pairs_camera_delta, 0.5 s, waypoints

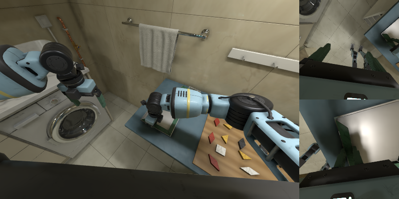R 25 147 604, 0 65 76, 53 -64 55, 23. L -264 19 444, 0 66 75, 100 5 -4, 110. Base. Camera 1356, 0 -66 -75

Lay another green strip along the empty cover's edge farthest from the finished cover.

R: position x=-1 y=-6 z=-8 rotation rx=-0.5 ry=+0.0 rz=-0.2 grip=+15 | L: position x=+0 y=+0 z=+0 | base forward=-1 left=+0 turn_left=+0.0
